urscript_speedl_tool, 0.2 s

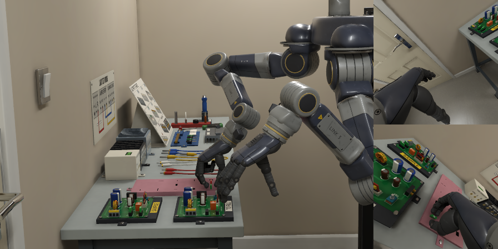R 60 508 1895, 0 100 0, -100 0 5, 15, tips 15 32 124, 24 62 125, 7 61 125, -10 40 66, -21 39 60. L 124 383 1336, 0 100 0, 99 0 13, 96, tips 15 12 123, 21 -106 124, 4 -106 125, -13 -107 122, -28 -104 102. Base. Camera 1339, -1 17 99, 100 3 0

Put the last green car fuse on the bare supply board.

speedl(in_tool([-0.002, 0.004, 0.004, 0.00, 0.00, 0.00]), a=5) # right
rq_move(232) # right
set_thumb([-0.001, 0.025, 0.000]) # right
set_index([0.000, -0.020, 0.000]) # right
set_middle([0.000, -0.020, 0.000]) # right
set_ring([0.000, 0.000, 0.000]) # right
set_little([0.000, 0.000, 0.000]) # right
speedl(in_tool([0.000, 0.000, 0.000, 0.00, 0.00, 0.00]), a=5) # left
rq_move(0) # left
set_thumb([0.000, 0.000, 0.000]) # left
set_index([0.000, 0.000, 0.000]) # left
set_middle([0.000, 0.000, 0.000]) # left
set_ring([0.000, 0.000, 0.000]) # left
set_little([0.000, 0.000, 0.000]) # left
set_base([0.000, 0.000, 0.00])
